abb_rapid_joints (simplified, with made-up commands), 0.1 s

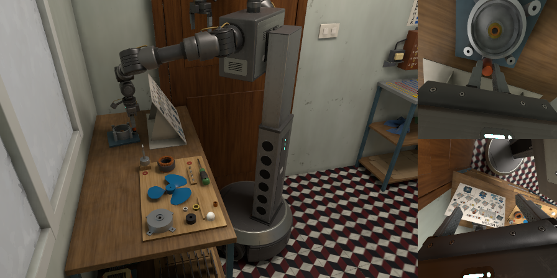R joints 145 -2 -92 109 -61 50 137, 311 45 534, -1 0 -100, -97 24 1, 110. L joints 80 40 -110 76 -62 -2 0, 552 373 74, 0 0 -100, 79 -61 0, 20. Torso joints 850. Base. Camera -556 1378 842, 45 -73 -52, -85 -52 -2
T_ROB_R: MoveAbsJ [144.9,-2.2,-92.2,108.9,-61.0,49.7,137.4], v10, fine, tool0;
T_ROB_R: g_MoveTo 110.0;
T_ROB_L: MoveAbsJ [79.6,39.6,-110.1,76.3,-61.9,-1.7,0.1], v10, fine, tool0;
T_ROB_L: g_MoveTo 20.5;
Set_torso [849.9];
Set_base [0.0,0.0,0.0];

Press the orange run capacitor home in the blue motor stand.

T_ROB_L: MoveAbsJ [79.0,39.3,-110.2,75.6,-61.4,-1.8,-0.2], v30, fine, tool0;
T_ROB_L: g_MoveTo 12.1;
Set_base [0.1,0.0,0.0];
